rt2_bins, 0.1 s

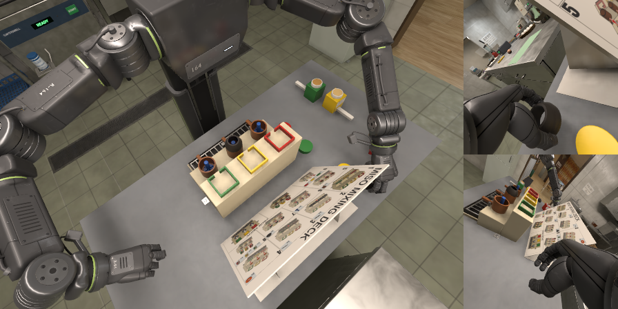R 448 -450 200, 0 0 -100, 34 94 0, 22, tips 13 22 104, 20 57 105, 6 56 105, -9 34 55, -18 33 50. L 652 176 55, 1 1 -100, -87 50 -1, 51, tips 13 -7 105, 20 -71 105, 5 -70 105, -8 -34 52, -17 -33 47. Base. Camera 626 -273 750, -43 22 -88, 62 78 -10

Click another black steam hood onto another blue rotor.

0 128 128 128 128 128 128 186 128 128 128 128 128 128 128 128 128 128 128 128 128 128 128 111 129 143 129 127 118 141 127 127 128 128 128 128 128 128 128 128 128 127 128 128 128 128 128 128
